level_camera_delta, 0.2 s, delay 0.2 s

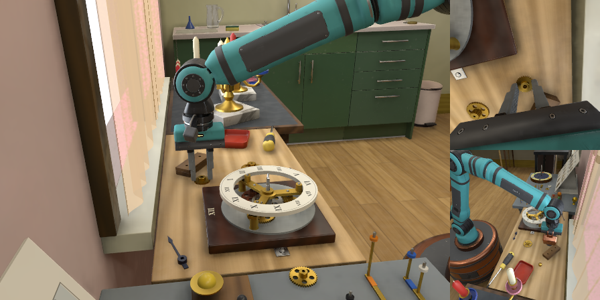R -66 397 790, 0 100 0, -99 0 -11, 28. Camera 417, -1 39 92, 100 3 0

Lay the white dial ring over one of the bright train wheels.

R502460499
